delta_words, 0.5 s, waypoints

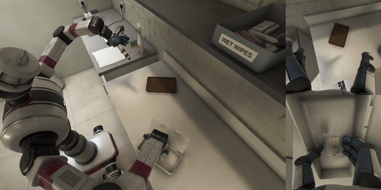R 33 839 220, 2 100 2, 59 -3 81, 51, tips 0 -35 145, 23 34 147, 0 34 147, -23 34 147. L -132 535 787, 64 76 8, 13 0 -99, 126, tips 0 88 139, 23 -101 130, 0 -86 141, -23 -86 140. Camera 864, -5 79 61, 100 7 0

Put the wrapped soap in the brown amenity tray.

R right 0 tipaway 0 close 15t500508500i500492500m500492500r500491499 L right 0t500501499i500501500m500500500r500500500
